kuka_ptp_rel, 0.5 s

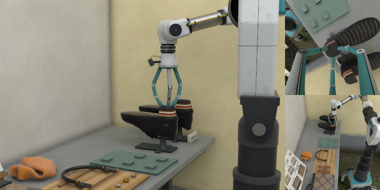R joints 63 102 -76 127 86 -76 99, 337 -526 188, 0 0 -100, 30 -95 0, 40, tips 0 -25 199, 23 14 199, -23 14 199. Torso joints 431. Base. Camera 31 1090 477, 24 -96 -15, -97 -24 0

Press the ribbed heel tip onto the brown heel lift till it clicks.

PTP_REL {A1 -0.70, A2 -0.45, A3 -0.74, A4 -0.46, A5 -0.80, A6 1.15, A7 0.08}
GRIP(24.6)
